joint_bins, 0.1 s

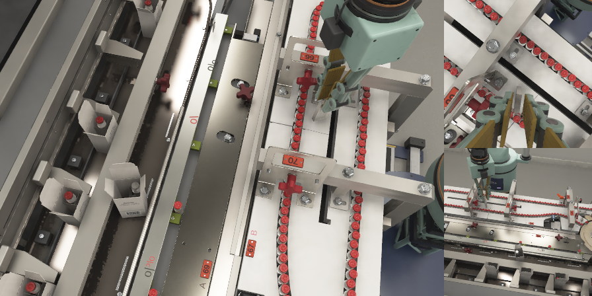R joints -3 19 141 -1 21 154, 486 24 84, -1 -1 -100, -51 86 0, 18. Torso joints 145. Camera 610 475 709, 7 -43 -90, -98 -22 3

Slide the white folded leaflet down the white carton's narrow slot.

128 128 128 128 128 128 13 128
